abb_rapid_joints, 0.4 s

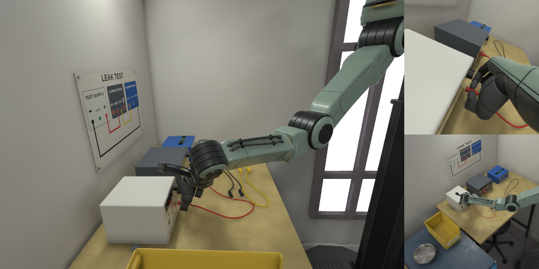R joints -36 47 48 -41 -101 122, 717 274 43, 31 2 -95, 7 -100 0, 0, tips 22 43 128, 25 68 130, 8 54 75, -14 52 68. Torso joints 639. Camera 567 820 457, 14 -94 -32, -99 -13 -5
MoveAbsJ [-35.9,47.5,48.3,-40.8,-100.9,121.8], vmax, fine, tool0;
g_MoveTo 0.0;
Set_thumb [21.8,43.5,128.3];
Set_index [25.5,68.3,129.9];
Set_middle [8.1,54.0,75.1];
Set_ring [-13.7,52.3,67.5];
Set_torso [639.1];

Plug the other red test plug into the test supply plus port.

MoveAbsJ [-35.6,50.3,42.9,-40.5,-98.6,123.2], vmax, fine, tool0;
Set_thumb [24.8,58.5,120.3];
Set_index [27.9,52.3,119.6];
Set_ring [-13.7,52.3,67.6];
